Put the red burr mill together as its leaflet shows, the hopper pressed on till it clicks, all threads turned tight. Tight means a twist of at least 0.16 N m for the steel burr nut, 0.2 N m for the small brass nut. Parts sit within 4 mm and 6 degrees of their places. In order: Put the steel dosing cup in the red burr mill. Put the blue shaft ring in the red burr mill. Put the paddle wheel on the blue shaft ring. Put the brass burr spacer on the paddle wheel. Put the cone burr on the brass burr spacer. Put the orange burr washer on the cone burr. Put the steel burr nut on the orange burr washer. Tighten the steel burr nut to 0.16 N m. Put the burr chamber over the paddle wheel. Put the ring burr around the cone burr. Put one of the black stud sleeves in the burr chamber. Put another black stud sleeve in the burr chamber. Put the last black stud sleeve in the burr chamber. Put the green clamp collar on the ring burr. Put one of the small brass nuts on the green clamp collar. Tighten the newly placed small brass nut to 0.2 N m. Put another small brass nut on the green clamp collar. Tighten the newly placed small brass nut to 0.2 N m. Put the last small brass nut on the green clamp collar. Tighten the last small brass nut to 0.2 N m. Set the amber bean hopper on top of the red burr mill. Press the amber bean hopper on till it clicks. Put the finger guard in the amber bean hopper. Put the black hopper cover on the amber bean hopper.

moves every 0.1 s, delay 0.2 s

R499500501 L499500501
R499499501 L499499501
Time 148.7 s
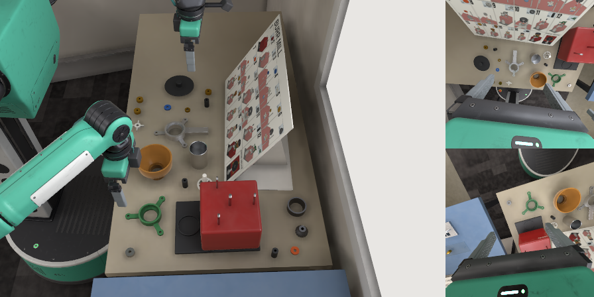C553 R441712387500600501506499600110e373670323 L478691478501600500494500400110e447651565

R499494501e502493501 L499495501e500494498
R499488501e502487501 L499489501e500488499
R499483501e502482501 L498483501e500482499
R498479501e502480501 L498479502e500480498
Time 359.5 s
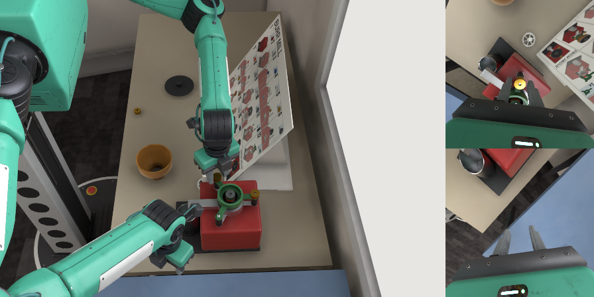C553 R467742348500600500583500445041e414643286 L494741410500600500570500572034e481677502

L499501501501445500500e491517497
L499500500500445500500
L499500501500445500500
L499500501501446500500
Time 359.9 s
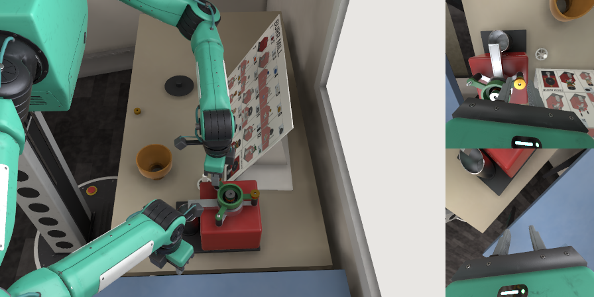C553 R467743348500600500583500445041e414643286 L494741410500600500495500600034e477685502

L499501500501446500500
L499501500500448500500
L499501501500458500500
L499500501500471500474
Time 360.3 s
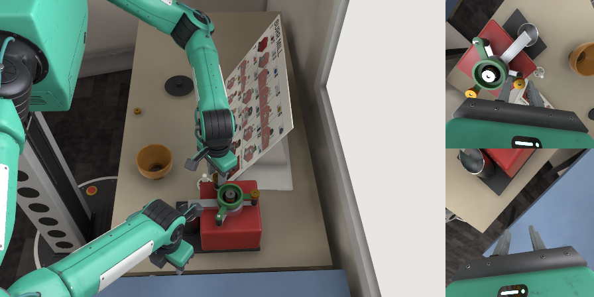C553 R467742348500600500583500445041e414643286 L494741410500600500424500565034e473692501

L499500501500494500500
L499501501500518499500
L499501501500537499500
L499501501500550500500
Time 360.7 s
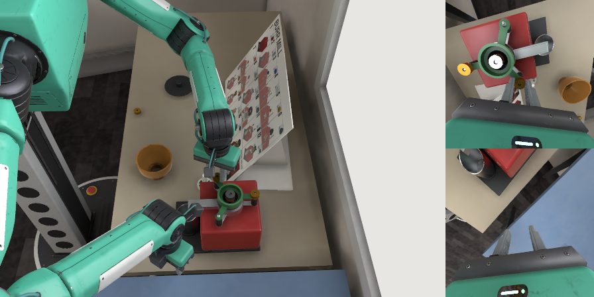C553 R467742348500600500583500445041e414643286 L494741410500600500409500542023e472693500

L499501501500554500500
L499501501500554499500
L499501501499555499500
L499501501499554499500
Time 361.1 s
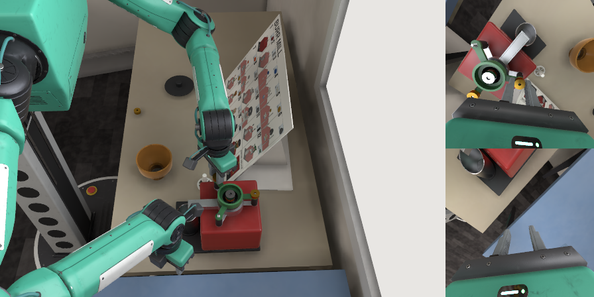C553 R467742348500600500583500445041e414643286 L494741410500600500461500592022e477685501

L499501501499554499500e508486499
L499501501499555500500
L499501500499555500500
L499501500499555500500
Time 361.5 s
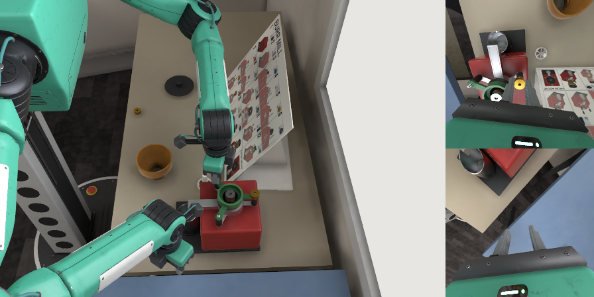C553 R467743348500600500583500445041e414643286 L494741410500600500540500592022e481678502

L499501500499554500500
L499501500499554500500
L499501500499555500500
L498501500499555500500
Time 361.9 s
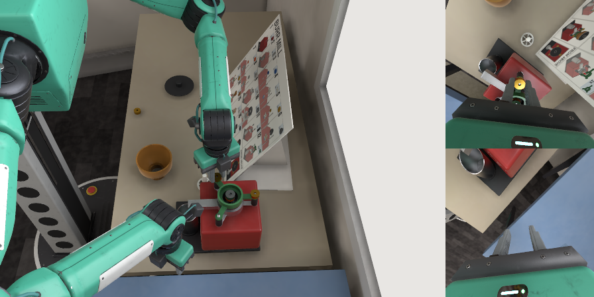C553 R467742348500600500583500445041e414643286 L494741410500600501595500533022e484672501

L498501500499554500500
L498501500499555500500
L498501500499554500500
L498501500499555500500
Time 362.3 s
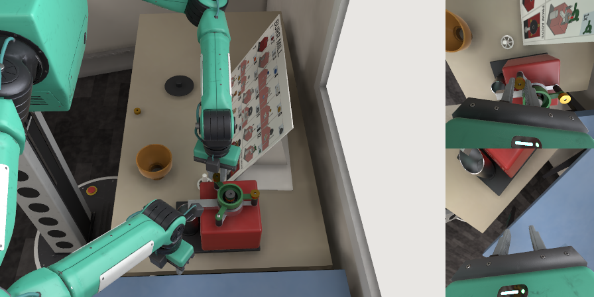C553 R467742348500600500583500445041e414643286 L494741410500600501588500453022e486666500

L498501500499554500500
L497501500499554500500
L497501501499555500500
L497501501499554500500
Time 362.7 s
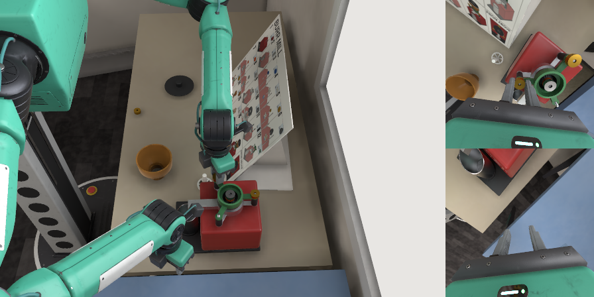C553 R467742348500600500583500445041e414643286 L495741410500600501525500403022e487661499

L497501501499554500500
L497501501500552500500
L497501501500543500500
L497501501500532500500
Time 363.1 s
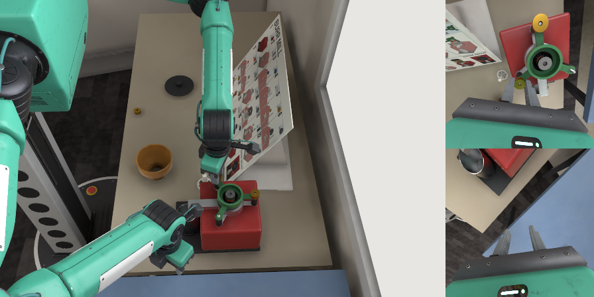C553 R467743348500600500583500445041e414643286 L494741410501600500446500416022e488658498

L497501501500517500500
hold
hold
L499500501500500500500
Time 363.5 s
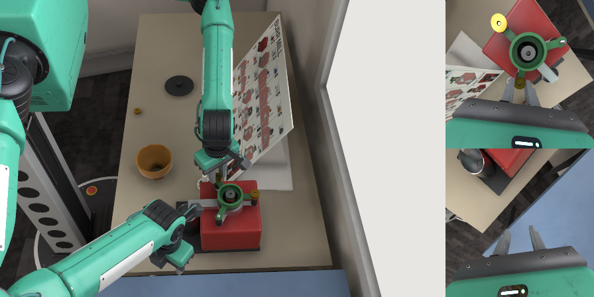C553 R467742348500600500583500445041e414643286 L494741409501600500418501443022e488656498

hold
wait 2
L498501501500488500511
L498501502500476501500
L497501502500464501500
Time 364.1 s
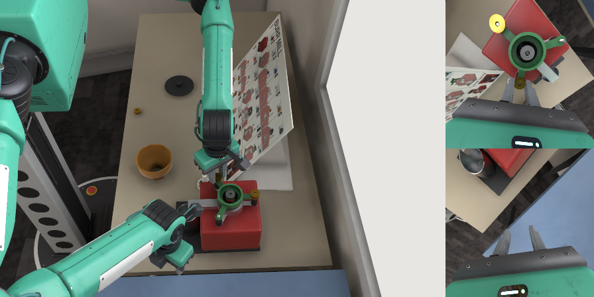C553 R467742348500600500583500445041e414643286 L494741409501600500419501441022e488657498

L497501501500453500500
L497501501500448500500
L499500501500447500500
L500500501500448501500
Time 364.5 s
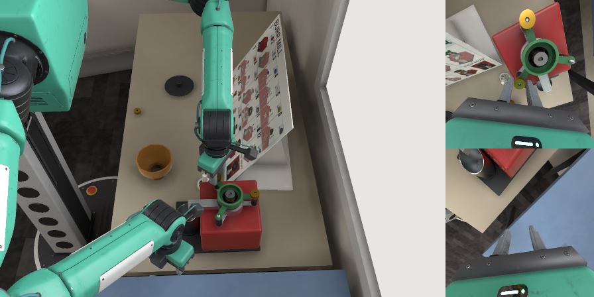C553 R467742348500600500583500445041e414643286 L494741410501600500465500406033e487659499

L499501501500449501500
L499501501501448500500
L499500501501448500500
L499500501500447500500
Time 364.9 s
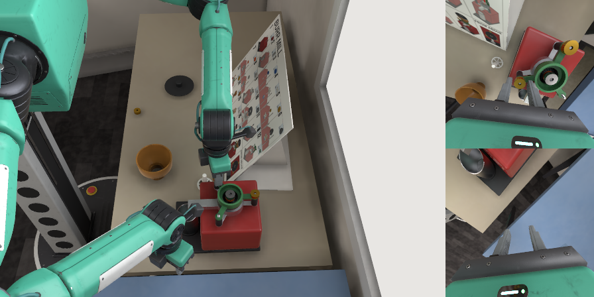C553 R467742348500600500583500445041e414643286 L494741410500600500542500409033e487663499

L499501501500448500500
L499501501500448500500
L499500501500448500500
L499500501500449500500e496513501
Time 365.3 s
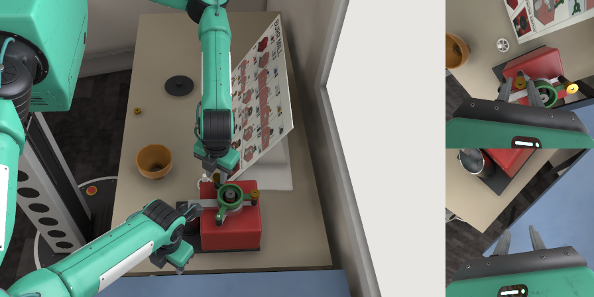C553 R467742348500600500583500445041e414643286 L494741410500600500594500466033e485667500

L500500501501448500500
L499501501501448500500
L499500501500449499500
L499501501500449500500
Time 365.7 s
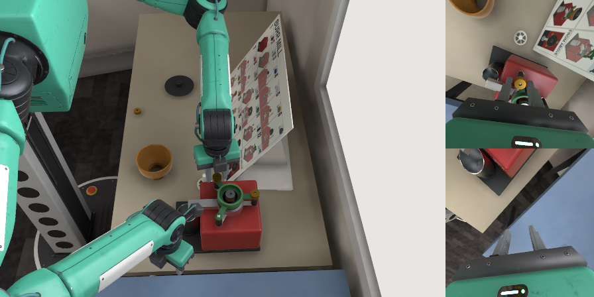C553 R467742348500600500583500445041e414643286 L494741410500600500590500543033e484672501

L499500501500448500500
L499501501501448500500
L499500501501448500500
L499500500500449500500
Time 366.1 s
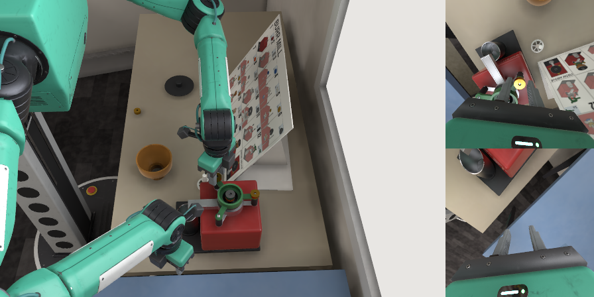C553 R467742348500600500583500445041e414643286 L494741410500600500534500594033e481678502

L499501501500448500500e491517498
L499501501500448500500
L499500501500450500500
L499500501501460500500
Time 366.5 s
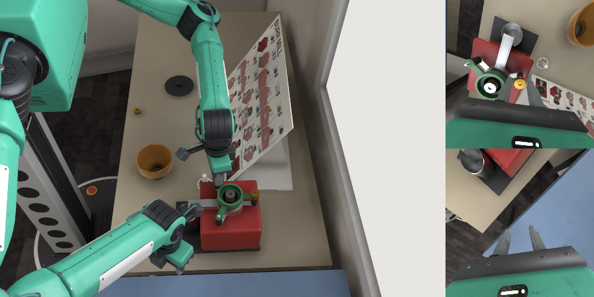C553 R467742348500600500583500445041e414643286 L494741410500600500458500591033e477685502

L499501500501473500474
L498501500500495500500
L499500501499516499500
L499500501500534499500
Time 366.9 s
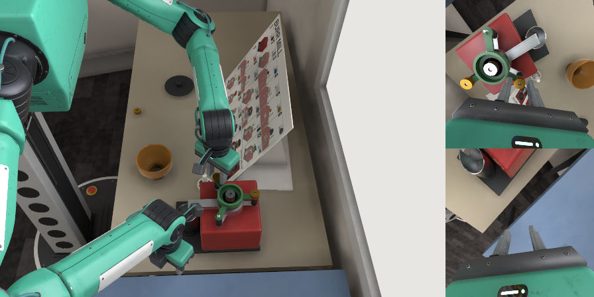C553 R467742348500600500583500445041e414643286 L494741410500600500419500558023e475689501

L499500501500545500500
L499500501500550500500
L499500501499550500500
L499500501499550499500
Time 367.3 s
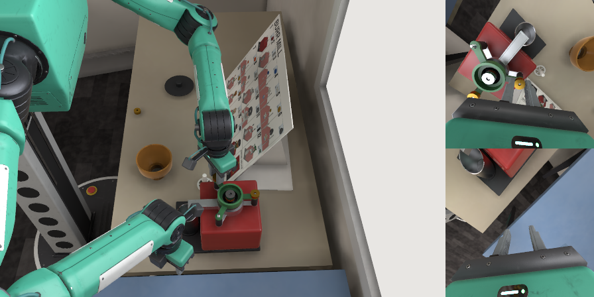C553 R467742348500600500583500445041e414643286 L494741410500600500460500592022e479683501

L499500501499551499500
L499500501499550500500
L499500500499550500500
L499500500499550500500
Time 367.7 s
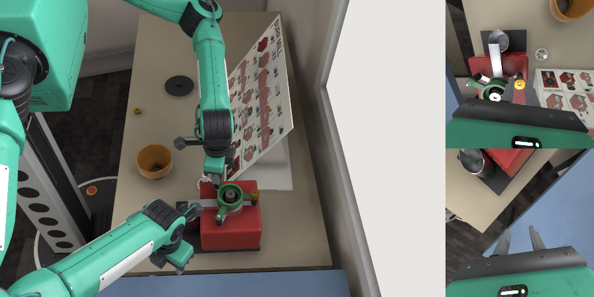C553 R467742348500600500583500445041e414643286 L494741410500600500535500594022e482676502

L499500500499550500500
L499500500499550500500
L499500500499550500500
L499500500499550500500
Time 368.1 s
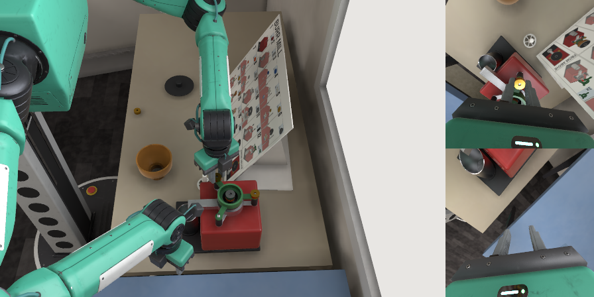C553 R467742348500600500583500445041e414643286 L494741410500600501590500544022e484670501

L498500500499550500500
L498500500499549500500
L498500500499550500500
L498500500499550500500
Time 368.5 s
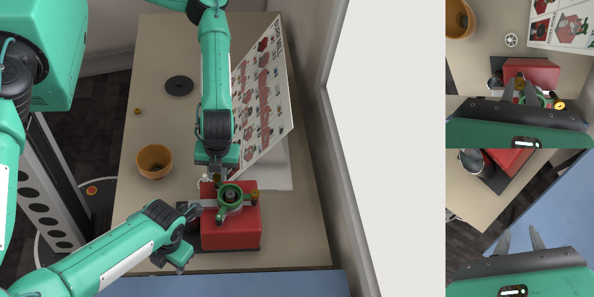C553 R467742348500600500583500445041e414643286 L494741410500600501596500471022e486665500

L498500500499550500500
L497500500499549500500
L497500500499548500500
L497500500499540500500
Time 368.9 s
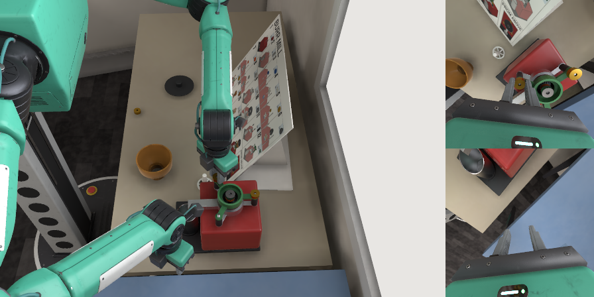C553 R467742348500600500583500445041e414643286 L494741410501600501550500413022e487661499

L497500501499529501500
L497500501499516501500
hold
hold
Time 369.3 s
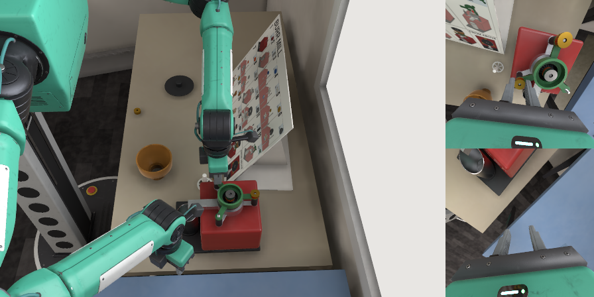C553 R467743348500600500583500445041e414643286 L495741410500600500500500400022e488659499

L497500501500509500500
L497500501500518500500
L497500501500521500500
L497500501500522500500
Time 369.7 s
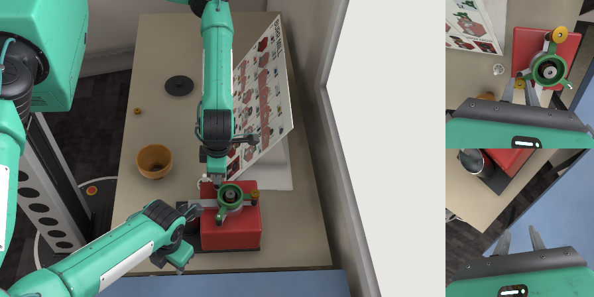C553 R467742348500600500583500445041e414643286 L495741410500600500488500401022e488659498

L497500501500522500500
L497500501500520500500
L497500501500513500500
hold
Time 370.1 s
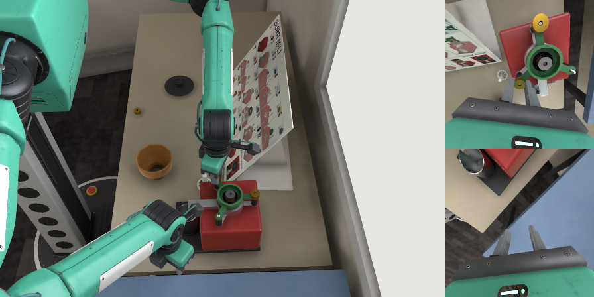C553 R467742348500600500583500445041e414643286 L495741410501600500457500410022e488657498

hold
L497500501500511500500
L497500501500522500500
L497500501500525500500
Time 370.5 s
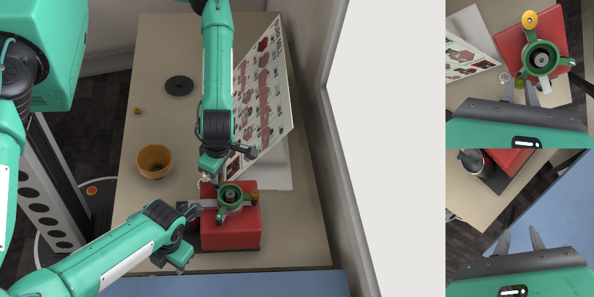C553 R467742348500600500583500445041e414643286 L495741410501600500448501415022e488657498

L497500501500524500500
L497500502500516500500
hold
hold
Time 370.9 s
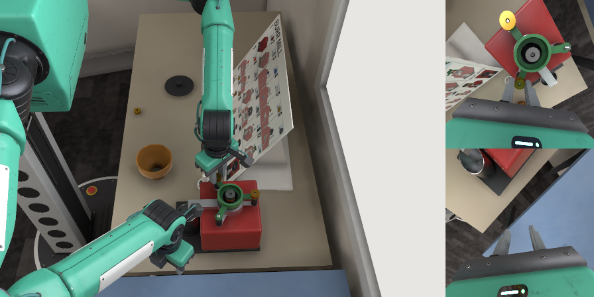C553 R467743348500600500583500445041e414643286 L494741409501600500422501437022e488656497

L498500501500508501500
L498500501500514501500
L498500501500510500500
hold
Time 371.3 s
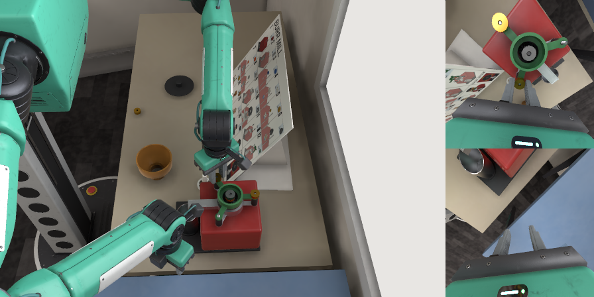C553 R467742348500600500583500445041e414643286 L494741409500600500417501445022e488655497

hold
L498500501500501500513
hold
hold
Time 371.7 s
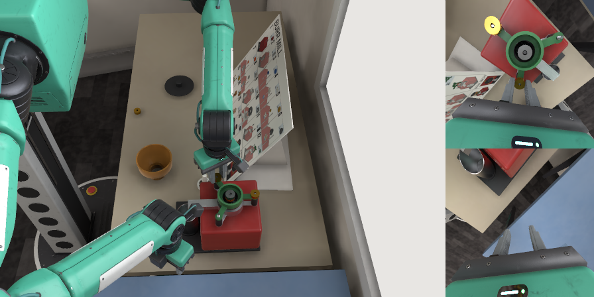C553 R467742348500600500583500445041e414643286 L494741409500600500414501449024e488655497

L499501502
R497500510 L499496502
R492500526 L499486501
R488501540 L502482508499496500500
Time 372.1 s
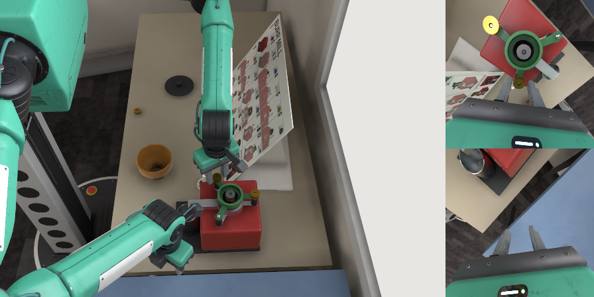C553 R467742348500600500583500445041e415644287 L494741410500600500413501450036e488655497

R486504549 L506487521500489500500
R485505554 L511495534500482500500
R485506555e541525518 L514503542500478500500
R485507553e543525523 L514509545500477500495
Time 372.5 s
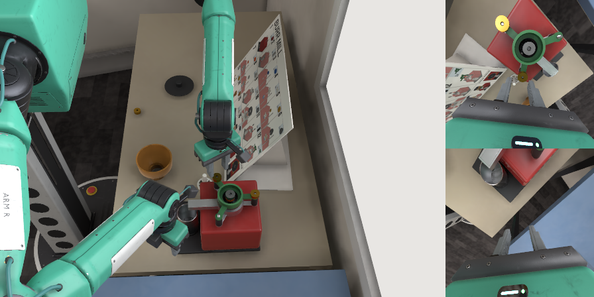C553 R462743366500600500583500445041e428652291 L496734415501600500420501441036e490651506

R484508553e543529528 L513513545500476501500
R483508553501500500500e540532533 L512515540500478501500
R484508553e538533537 L510516531500483500500
R484508552e537533542 L506512519500489499500
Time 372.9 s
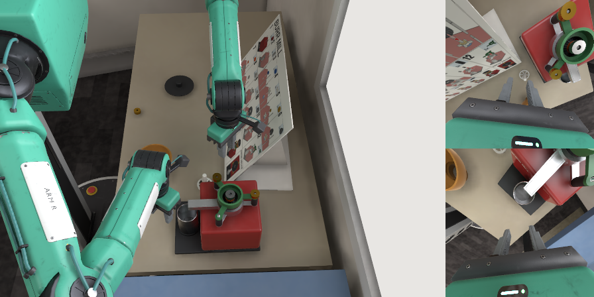C553 R456746389500600499583500445041e446665304 L502738434500600500445500416031e489653522

R485509552 L501506508500495500500
R485509553 L499502503
R484510553
R484510552
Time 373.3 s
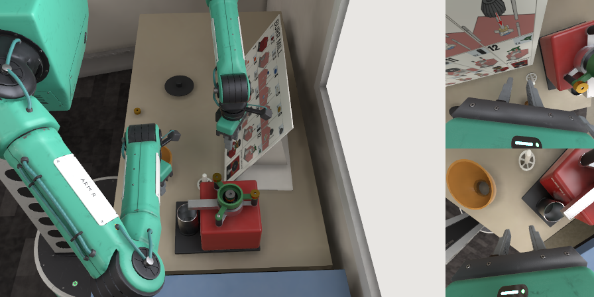C553 R449750412500600500583500445041e460681324 L505742441500600500457500410031e488654526

R485510552e517527555
R485510553
R485511552
R484511551
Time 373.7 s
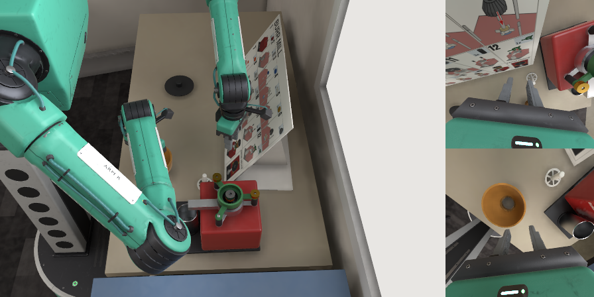C553 R442754434500600500583500445041e467695349 L505742441500600500457500410031e488654526

R485511551
R484512552
R485512551
R485512551
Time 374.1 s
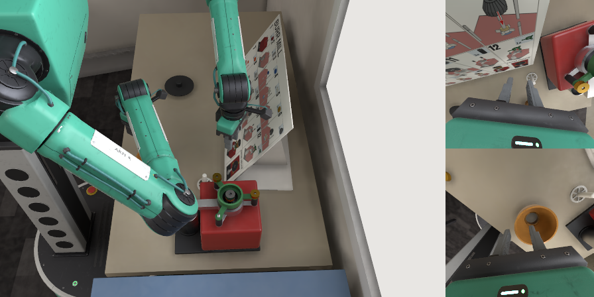C553 R436758457500600500583500445041e466705373 L505742441500600500457500410031e488654526

R484513551
R484514551
R484514551
R485514550
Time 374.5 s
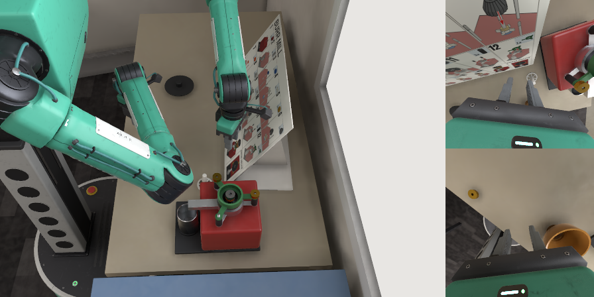C553 R429764479500600499583500445041e461710396 L505742441500600500457500410031e488654526

R486516547
R490512534
R496505514
hold
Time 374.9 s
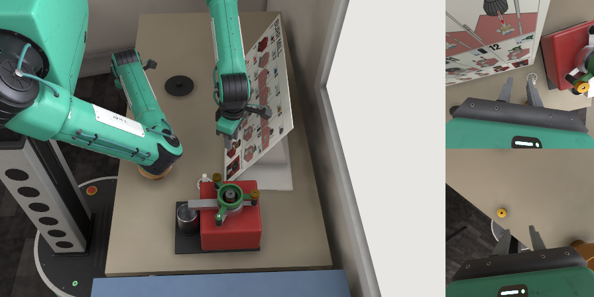C553 R423770501500600499583500445041e453711415 L504742442500600500457500410031e488654526

hold
hold
hold
hold
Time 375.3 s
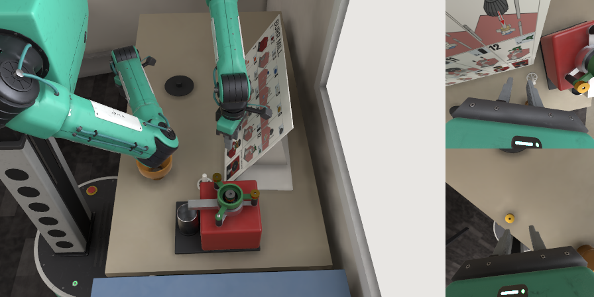C553 R423770502500600500583500445041e453711415 L505742441500600500457500410031e488654526

L499500499
R499501499
L499501498
hold
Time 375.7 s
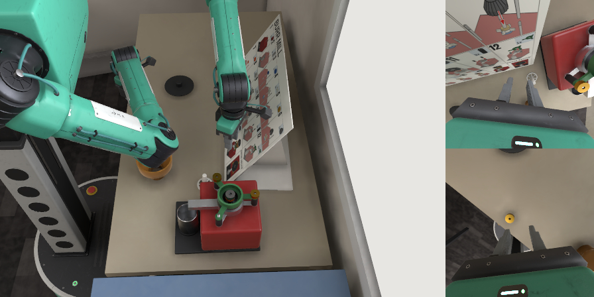C553 R423770502500600500583500445041e453711415 L505742441500600500457500410031e488654526

hold
B500501500
B500509500
L499500500 B500522500
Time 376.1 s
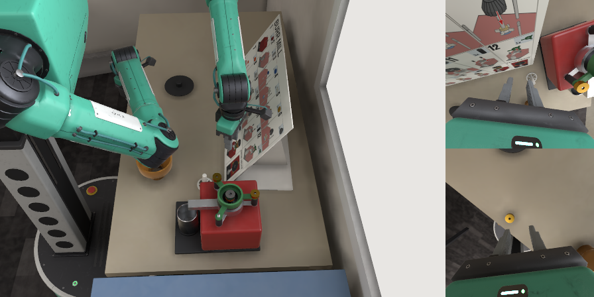C553 R423770502500600500583500445041e453711415 L504742441500600500457500410031e488654526

B500532500
B500530500
B500517500
hold
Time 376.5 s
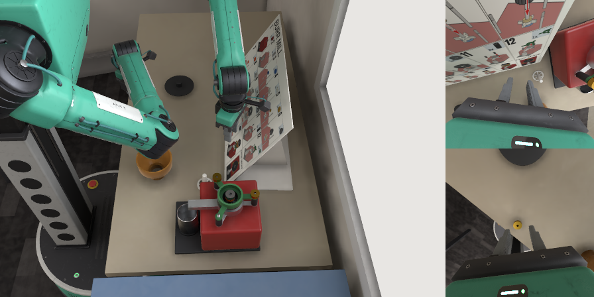C553 R422771514500600500583500445041e452711426 L504742453500600499457499410031e487654537

hold
hold
hold
hold
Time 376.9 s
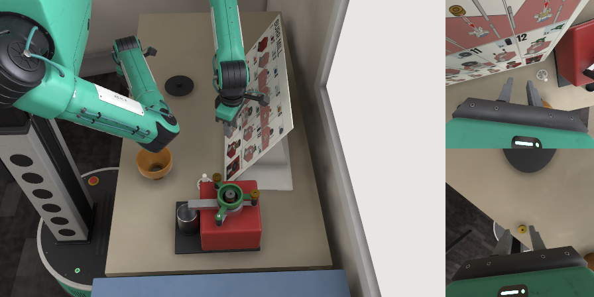C553 R422770513500600500583500445041e452711427 L504742452500600500457500410031e487654538

hold
hold
hold
hold
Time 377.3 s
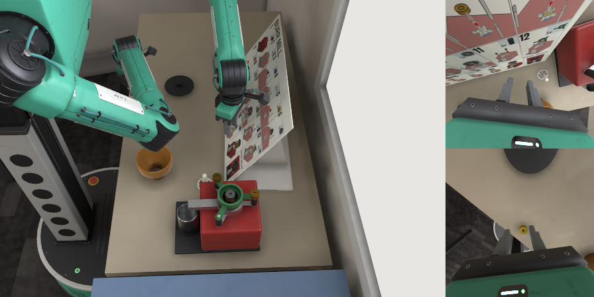C553 R422771515500600500583500445041e452711427 L504742454500600499457499410031e487654539

R498507496
R496513493
R495515491
R495514490
